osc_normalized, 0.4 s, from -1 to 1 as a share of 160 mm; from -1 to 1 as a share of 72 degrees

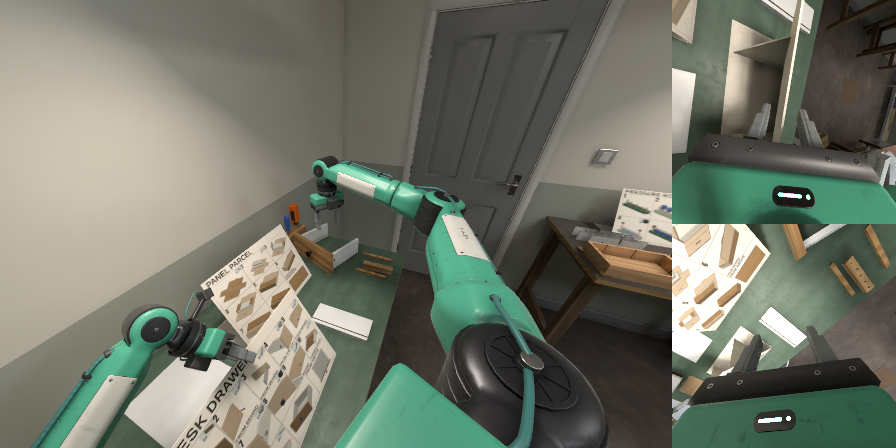R 645 -563 369, -1 0 -100, -27 -96 0, 66. L 479 -130 259, -28 -53 -80, -80 -34 50, 40. Base. Head -46 30. Camera 119 -68 786, 60 -62 -50, -72 -70 0

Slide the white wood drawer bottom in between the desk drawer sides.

[0.000, 0.000, 0.000, 0.000, 0.000, 0.000, -0.20, -0.030, -0.061, -0.089, 0.000, 0.000, 0.000, 0.28, 0.000, 0.000, 0.000, 0.000, 0.000]
